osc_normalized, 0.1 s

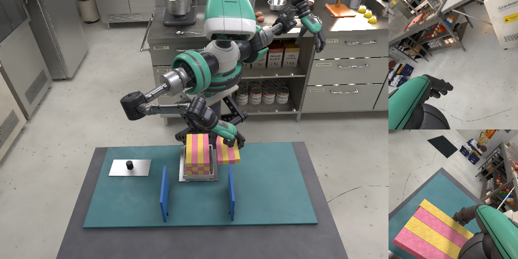R 445 -352 119, 1 -1 -100, 64 77 0, 77, tips 16 4 125, 24 96 126, 6 96 125, -10 42 56, -22 42 51. L 337 312 249, 0 0 -100, -100 0 0, 96, tips 15 12 123, 21 -106 124, 4 -106 125, -13 -107 122, -28 -104 102. Base. Camera 1005 -956 933, -58 47 -66, 66 75 -5

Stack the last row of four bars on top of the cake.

[-0.099, -0.093, 0.038, 0.008, 0.007, -0.021, -0.30, 0.000, 0.000, 0.000, 0.000, 0.000, 0.000, 0.000, 0.000, 0.000, 0.000, 0.000, 0.000, 0.000, 0.000, 0.000, 0.000, 0.000, 0.000, 0.000, 0.000, 0.000, -1.00, 0.000, 0.000, 0.000, 0.000, 0.000, 0.000, 0.000, 0.000, 0.000, 0.000, 0.000, 0.000, 0.000, 0.000, 0.000, 0.000, 0.000, 0.000]
